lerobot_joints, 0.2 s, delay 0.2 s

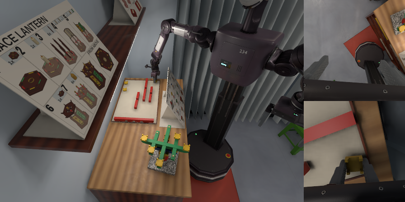R joints 39 96 -125 75 -5 18 -31, 55 -675 832, 0 0 -100, -90 -44 0, 33. L joints 157 37 -148 94 -82 48 123, 458 305 1337, 0 1 -100, 0 -100 -1, 110. Torso joints 874. Base. Camera 981 235 1806, -50 -52 -69, -70 71 -3
{"right_j1.pos": 39.1, "right_j2.pos": 95.6, "right_j3.pos": -124.9, "right_j4.pos": 75.3, "right_j5.pos": -5.0, "right_j6.pos": 18.2, "right_j7.pos": -30.7, "right_grip.pos": 30, "left_j1.pos": 157.2, "left_j2.pos": 36.6, "left_j3.pos": -148.5, "left_j4.pos": 93.7, "left_j5.pos": -82.4, "left_j6.pos": 47.8, "left_j7.pos": 123.0, "left_grip.pos": 100, "t1.pos": 873.7, "forward.pos": 0.0, "left.pos": 0.0, "turn_left.pos": 0.0}

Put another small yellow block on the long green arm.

{"right_j1.pos": 37.9, "right_j2.pos": 107.2, "right_j3.pos": -111.0, "right_j4.pos": 86.8, "right_j5.pos": -18.8, "right_j6.pos": 15.6, "right_j7.pos": -37.9, "right_grip.pos": 21, "left_j1.pos": 157.0, "left_j2.pos": 36.6, "left_j3.pos": -148.6, "left_j4.pos": 93.5, "left_j5.pos": -82.4, "left_j6.pos": 47.8, "left_j7.pos": 122.8, "left_grip.pos": 100, "t1.pos": 873.7, "forward.pos": 0.0, "left.pos": -0.1, "turn_left.pos": 0.0}
